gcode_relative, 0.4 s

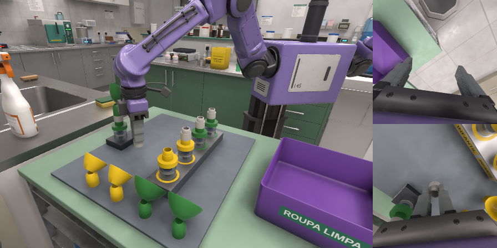R 276 -695 74, 0 0 -100, 97 25 0, 20. L 423 17 282, 0 0 -100, 0 100 0, 94. Base. Camera 810 -666 371, -88 19 -44, 20 98 4

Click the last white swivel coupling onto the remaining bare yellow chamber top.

T1 G91 G1 X36.4 Y17.9 Z64.9 A0.0 B0.0 C0.0 S0.0
